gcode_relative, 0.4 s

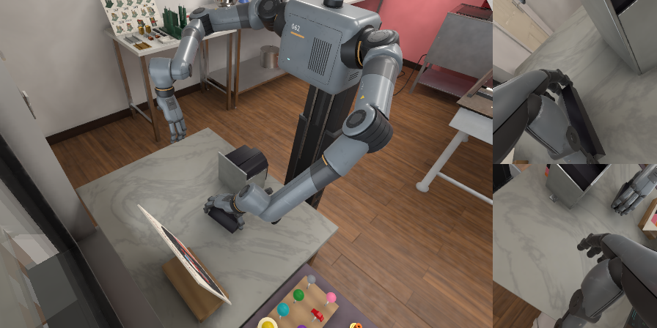R 533 -283 202, 10 -50 -86, -3 86 -50, 96, tips 17 -24 117, 31 120 115, 6 122 116, -19 121 112. L 561 108 42, 5 1 -100, -13 99 0, 96, tips 17 16 119, 30 -117 115, 6 -116 119, -19 -114 117. Base. Camera 931 554 854, -51 -51 -69, -75 66 6

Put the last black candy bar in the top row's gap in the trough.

T2 G91 G1 X3.6 Y-33.3 Z-2.3 A0.4 B-0.2 C-5.4 S96.0
